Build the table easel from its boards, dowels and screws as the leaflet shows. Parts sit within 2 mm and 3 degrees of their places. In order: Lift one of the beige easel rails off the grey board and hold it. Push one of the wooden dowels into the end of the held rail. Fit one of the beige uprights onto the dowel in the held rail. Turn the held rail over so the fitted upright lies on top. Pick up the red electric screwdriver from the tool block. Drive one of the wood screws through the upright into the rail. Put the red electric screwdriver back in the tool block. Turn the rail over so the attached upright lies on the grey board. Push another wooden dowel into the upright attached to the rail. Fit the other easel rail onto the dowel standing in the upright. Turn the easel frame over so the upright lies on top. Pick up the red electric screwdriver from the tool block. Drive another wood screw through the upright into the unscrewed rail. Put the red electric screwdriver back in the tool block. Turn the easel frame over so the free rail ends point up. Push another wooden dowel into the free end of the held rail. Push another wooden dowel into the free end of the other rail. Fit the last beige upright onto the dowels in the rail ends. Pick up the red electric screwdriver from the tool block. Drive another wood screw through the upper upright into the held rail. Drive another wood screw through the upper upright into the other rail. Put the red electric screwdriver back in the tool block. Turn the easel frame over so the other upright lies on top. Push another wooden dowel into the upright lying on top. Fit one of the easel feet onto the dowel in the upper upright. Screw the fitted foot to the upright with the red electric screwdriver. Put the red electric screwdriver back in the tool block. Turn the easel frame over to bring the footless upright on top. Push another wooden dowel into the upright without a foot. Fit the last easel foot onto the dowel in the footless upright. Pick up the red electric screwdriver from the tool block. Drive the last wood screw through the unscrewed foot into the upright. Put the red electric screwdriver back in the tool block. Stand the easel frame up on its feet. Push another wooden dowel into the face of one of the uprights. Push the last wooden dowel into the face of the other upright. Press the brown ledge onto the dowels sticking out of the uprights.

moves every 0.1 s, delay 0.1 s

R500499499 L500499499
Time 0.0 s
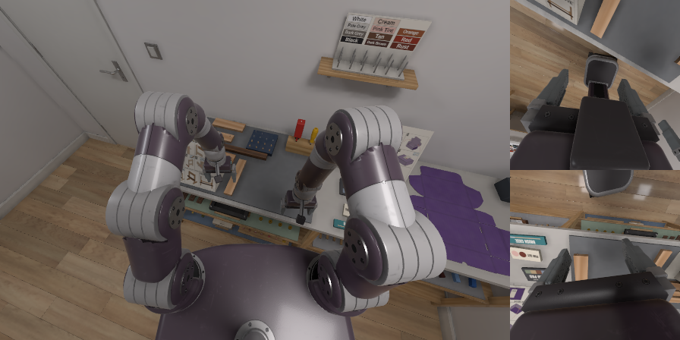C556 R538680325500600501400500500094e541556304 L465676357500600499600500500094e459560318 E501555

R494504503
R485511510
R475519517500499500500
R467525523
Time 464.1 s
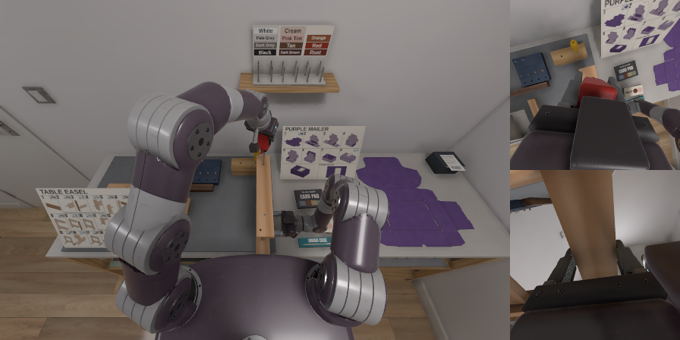C554 R506695327400501499501501400070e564626326 L510626383520587544591500459046e471546300 E499553

L499510498
L499510498
hold
L498510498
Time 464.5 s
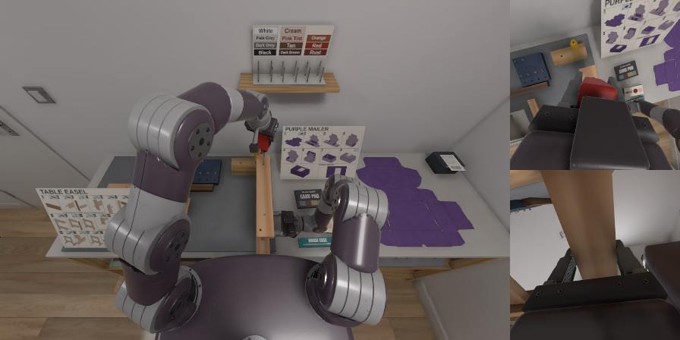C554 R506695327400501499501501400070e564626326 L510627383520588544591500459046e471546300 E499553

L498510498
L499511498
hold
hold
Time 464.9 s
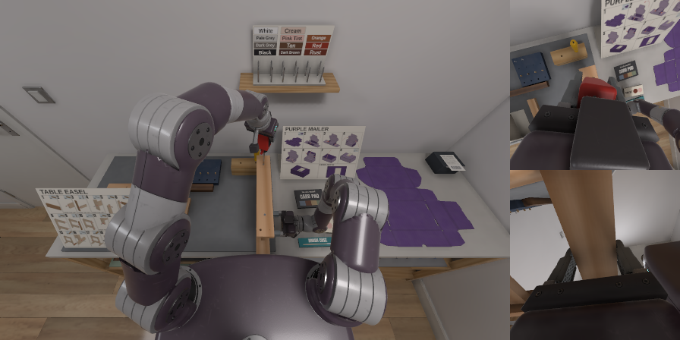C554 R506695327400501499501501400070e564626326 L510627383520588544591500459046e471546300 E499553

hold
hold
hold
L499511498
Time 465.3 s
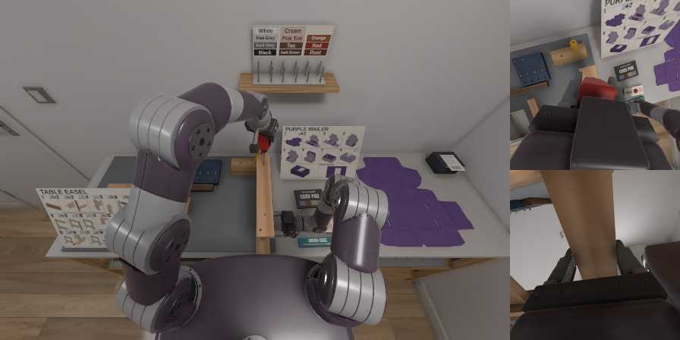C554 R506695327400501499501501400070e564626326 L510627383520588544591500459046e471546300 E499553

hold
hold
hold
hold
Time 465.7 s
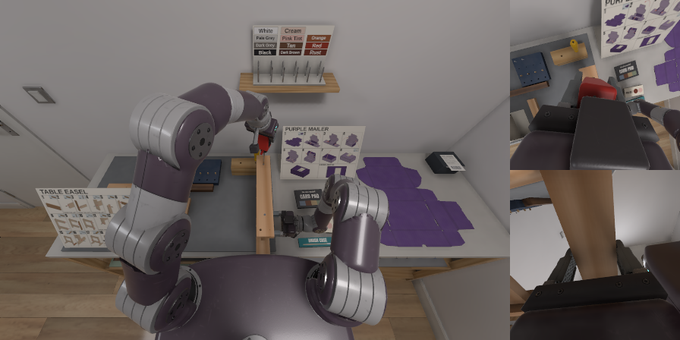C554 R506695327400501499501501400070e564626326 L510627383520588544591500459046e471546301 E499553

hold
L499510498
hold
L499511498
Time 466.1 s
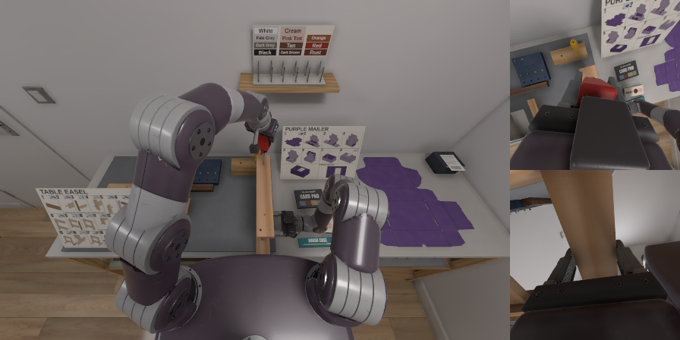C554 R506695327400501499501501400070e564626326 L510627383520588544591500459046e471546301 E499553

hold
hold
hold
hold
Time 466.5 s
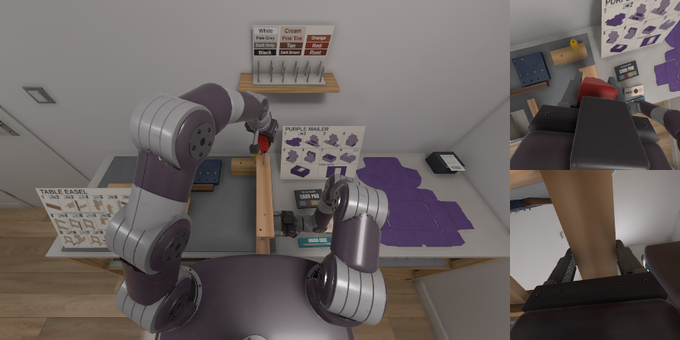C554 R506695327400501499501501400070e564626326 L510628383520588544591500460046e471546301 E499553

hold
hold
L499511498
hold
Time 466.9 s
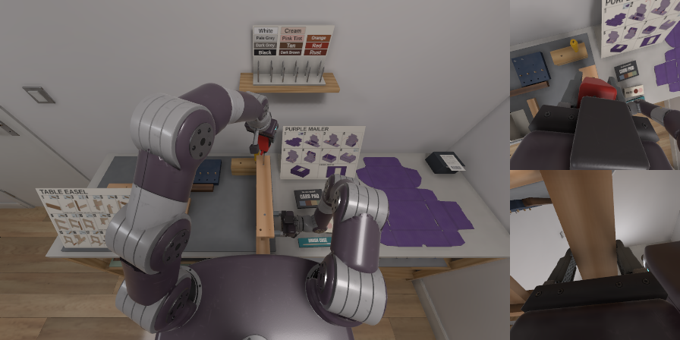C554 R506695327400501499501501400070e564626326 L510628383520588544591500460046e471547301 E499553

hold
hold
hold
hold
